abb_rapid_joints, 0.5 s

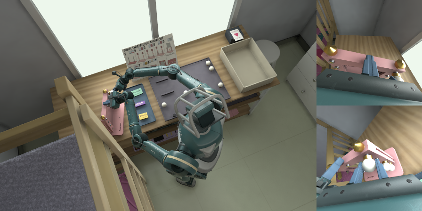R joints 81 23 -83 52 111 -43 0, 706 -78 250, 47 63 -62, 39 -77 -50, 35. L joints 71 -7 -61 53 -1 -85 75, 696 26 286, 77 36 -52, 44 -90 2, 0. Torso joints 421. Base. Camera -21 467 1800, 22 -35 -91, -90 -43 -6
T_ROB_R: MoveAbsJ [80.9,23.5,-83.1,52.0,111.4,-42.6,0.2], vmax, fine, tool0;
T_ROB_R: g_MoveTo 34.5;
T_ROB_L: MoveAbsJ [70.9,-7.3,-61.0,52.5,-0.8,-84.9,74.7], vmax, fine, tool0;
T_ROB_L: g_MoveTo 0.0;
Set_torso [420.9];
Set_base [0.0,0.0,0.0];

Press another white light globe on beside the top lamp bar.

T_ROB_R: MoveAbsJ [80.8,20.0,-81.8,45.7,112.5,-44.6,-2.9], vmax, fine, tool0;
T_ROB_R: g_MoveTo 1.3;
T_ROB_L: MoveAbsJ [70.2,-8.1,-60.6,48.8,1.1,-83.2,74.0], vmax, fine, tool0;
T_ROB_L: g_MoveTo 0.4;
Set_torso [419.6];
